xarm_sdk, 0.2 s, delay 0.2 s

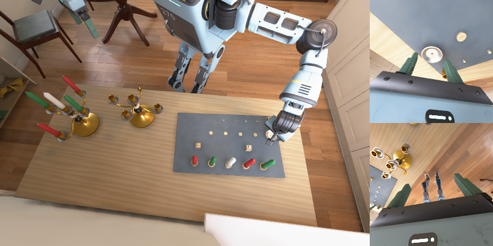R 490 -93 404, 0 0 -100, 0 -100 0, 110. L 153 701 46, -25 5 -97, -17 -99 -1, 66. Base. Camera 659 614 837, -29 -31 -91, -69 72 -3
right.set_servo_cartesian([489.5, -92.9, 404.2, -179.9, -0.1, 0.0])
right.set_gripper_position(850)
left.set_servo_cartesian([152.6, 700.9, 45.8, -179.3, 15.1, -9.4])
left.set_gripper_position(507)
base.move(0.0, 0.0, 0.0)

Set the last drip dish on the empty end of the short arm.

right.set_servo_cartesian([489.5, -93.0, 404.3, -179.9, -0.1, 0.0])
left.set_servo_cartesian([151.4, 702.1, 32.5, -179.3, 15.0, -9.4])
base.move(0.1, 0.0, 0.0)
